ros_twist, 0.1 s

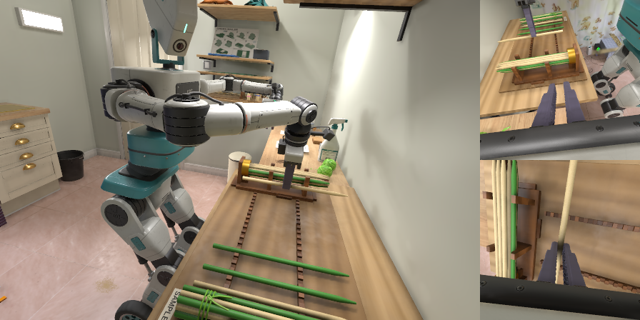R 540 -128 129, 0 29 -96, -1 -96 -29, 11. L 441 282 217, -2 -82 -58, -100 3 0, 16. Base. Camera 495 -810 467, -16 91 -38, 98 20 8

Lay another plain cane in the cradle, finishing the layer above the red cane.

right_twist: {linear: {x: 0.019, y: 0.225, z: 0.033}, angular: {x: 0.21, y: 0.03, z: -0.02}}
right_gripper: {position: 0.008}
left_twist: {linear: {x: 0.000, y: 0.000, z: 0.000}, angular: {x: 0.00, y: 0.00, z: 0.00}}
left_gripper: {position: 0.016}
cmd_vel: {linear: {x: 0.000, y: 0.000}, angular: {z: 0.00}}
